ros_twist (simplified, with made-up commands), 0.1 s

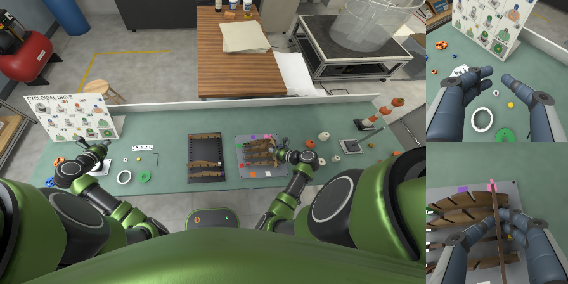R 470 -385 101, 66 -10 -74, -6 -100 8, 0, tips 0 -8 145, 12 9 146, -12 8 146. L 458 505 256, 63 44 -64, 57 -82 0, 13, tips 0 15 145, 12 -14 146, -12 -14 146. Base. Camera 96 -4 921, 46 -3 -88, -6 -100 0

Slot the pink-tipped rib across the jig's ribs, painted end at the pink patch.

right_twist: {linear: {x: 0.002, y: -0.001, z: -0.043}, angular: {x: 0.00, y: 0.00, z: 0.00}}
right_gripper: {position: 0.000}
right_thumb: {thumb_x: 0.000, thumb_y: 0.000, thumb_z: 0.000}
right_index: {index_x: 0.000, index_y: 0.000, index_z: 0.000}
right_middle: {middle_x: 0.000, middle_y: 0.000, middle_z: 0.000}
left_twist: {linear: {x: 0.000, y: 0.000, z: 0.000}, angular: {x: 0.00, y: 0.00, z: 0.00}}
left_gripper: {position: 0.013}
left_thumb: {thumb_x: 0.000, thumb_y: 0.000, thumb_z: 0.000}
left_index: {index_x: 0.000, index_y: 0.000, index_z: 0.000}
left_middle: {middle_x: 0.000, middle_y: 0.000, middle_z: 0.000}
cmd_vel: {linear: {x: 0.000, y: 0.000}, angular: {z: 0.00}}
